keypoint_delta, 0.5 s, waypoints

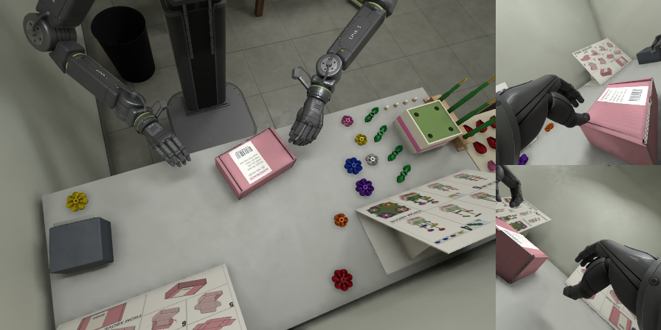R -127 704 298, 55 62 -56, 43 -79 -44, 50, tips 12 8 105, 18 71 106, 3 71 105, -11 71 102, -23 73 92. L 174 679 360, -39 81 -43, 9 50 86, 20, tips 13 -23 105, 18 -56 106, 3 -56 105, -11 -56 103, -23 -57 92. Base. Camera 1584, 7 93 37, 100 -7 0

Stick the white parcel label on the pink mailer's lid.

R500500500501496498497503502t500500500i500500500m500500500r500500500l500499500 L439521418500496494501504507t499497500i500503499m500504500r500503500l500503500 B500500500
